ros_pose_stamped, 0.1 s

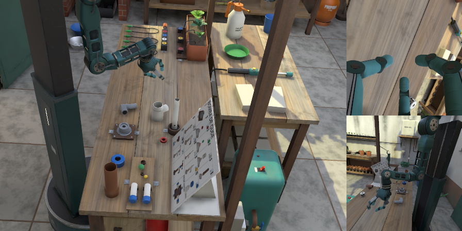R 448 -14 111, 62 -6 -78, 59 -62 52, 44, tips 0 -30 152, 26 15 152, -26 15 152. Base. Camera -597 -1313 1253, 51 56 -65, 78 -62 7
pose: {position: {x: 0.4484, y: -0.0139, z: 0.1112}, orientation: {x: 0.855, y: 0.400, z: 0.282, w: 0.169}}
gripper: {position: 0.0439}
thumb: {thumb_x: 0.0000, thumb_y: -0.0305, thumb_z: 0.1525}
index: {index_x: 0.0261, index_y: 0.0151, index_z: 0.1523}
middle: {middle_x: -0.0261, middle_y: 0.0151, middle_z: 0.1523}
base: {forward: 0.0000, left: 0.0000, turn_left: 0.000}

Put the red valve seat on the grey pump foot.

pose: {position: {x: 0.4497, y: -0.0157, z: 0.1107}, orientation: {x: 0.856, y: 0.400, z: 0.281, w: 0.168}}
gripper: {position: 0.0443}
thumb: {thumb_x: 0.0000, thumb_y: -0.0306, thumb_z: 0.1525}
index: {index_x: 0.0263, index_y: 0.0155, index_z: 0.1524}
middle: {middle_x: -0.0263, middle_y: 0.0156, middle_z: 0.1524}
base: {forward: 0.0112, left: -0.0005, turn_left: -0.094}
